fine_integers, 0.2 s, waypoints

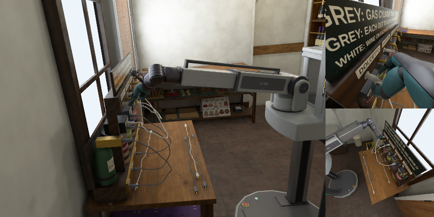R 879 92 433, 61 4 -79, 7 -100 1, 17, tips 15 22 122, 15 72 123, 6 37 86, -8 31 78, -18 32 70. Base. Camera 710 1225 798, 1 -94 -34, -100 2 -8
87939,9232,43263,-29518,-1054,-10164,1671,1543,2242,12222,1464,7176,12292,648,3651,8616,-832,3149,7840,-1807,3250,7029,0,0,0

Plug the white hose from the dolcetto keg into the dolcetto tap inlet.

87255,9535,42550,-29513,-1053,-10167,1499,1443,2442,12222,1464,6976,12292,636,3660,8570,-907,3150,7745,-1783,3277,7078,22,8,2
